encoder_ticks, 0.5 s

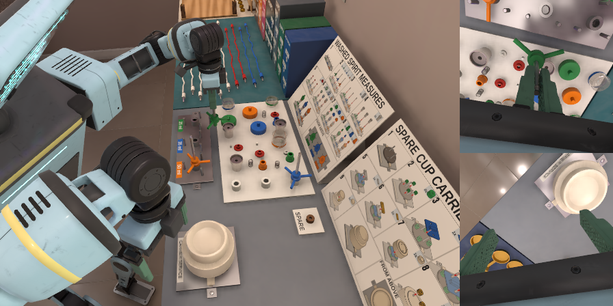R joints 141 14 -91 85 -69 96 -108, 497 -22 236, 0 0 -100, 0 100 0, 110. L joints 19 83 35 122 97 -114 60, 345 468 171, 0 -1 -100, -49 87 -1, 7. Torso joints 376. Base. Camera 737 -219 755, -31 63 -71, 91 41 -4
3651,2207,1017,3016,1258,3143,821,110,2264,2990,2441,3434,3153,751,2730,7,376,0,0,2048

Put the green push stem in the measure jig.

3650,2207,1017,3017,1258,3143,821,110,1873,2944,2843,3466,3162,737,2687,0,377,0,0,2048
